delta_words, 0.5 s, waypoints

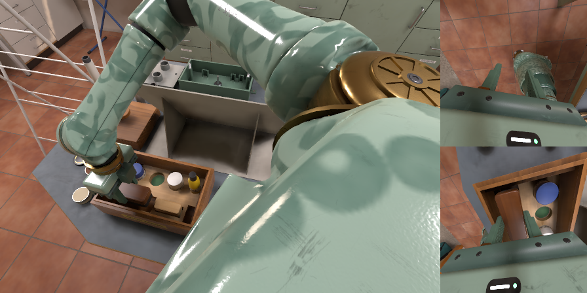R -233 494 219, -1 100 -6, 26 6 96, 41. L -374 461 -184, 1 100 -1, 53 1 85, 51. Base. Head -57 54. Camera 576, 0 81 58, 100 0 0

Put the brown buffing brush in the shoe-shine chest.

R down 13 near 1 tipaway 0 close 6 L right 0 B500500500 E501500
